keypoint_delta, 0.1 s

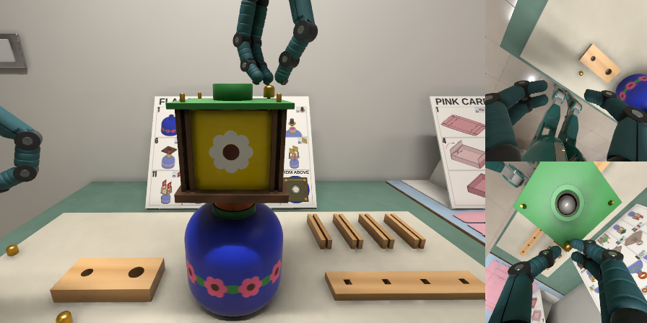R 38 -23 326, 0 100 1, -72 -1 70, 14, tips 0 -16 146, 12 15 147, -12 15 147. L -272 98 202, 1 100 -1, 82 0 57, 50, tips 0 34 131, 12 -33 132, -12 -33 132. Base. Head 0 17. Camera 283, 0 30 96, 100 0 0

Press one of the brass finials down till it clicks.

R499500500498500503504500497t500503500i500497500m500497500 L500500500496500498504500503t500499500i500500499m500500499 B500500500
